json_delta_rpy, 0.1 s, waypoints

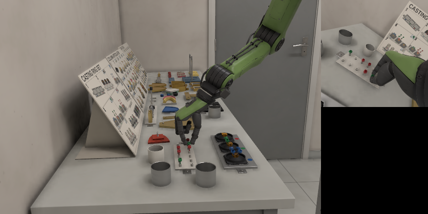R 372 -377 35, 4 6 -100, 79 -61 0, 0, tips 15 35 125, 16 57 126, 7 43 74, -10 40 66. Base. Camera 985 229 406, -61 -74 -28, -76 65 -4

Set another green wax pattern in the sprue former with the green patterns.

{"arm": {"position": {"x": 0.4, "y": 0.1, "z": 0.1}, "rotation": {"roll": -0.2, "pitch": 0.1, "yaw": -0.4}, "thumb": {"thumb_x": 1.0, "thumb_y": 7.0, "thumb_z": -2.0}, "index": {"index_x": 1.0, "index_y": -8.0, "index_z": -3.0}, "middle": {"middle_x": -0.1, "middle_y": -0.2, "middle_z": -1.0}, "ring": {"ring_x": 0.0, "ring_y": 1.0, "ring_z": -2.0}}, "base": {"forward": 0.0, "left": 0.0, "turn_left": -0.1}}
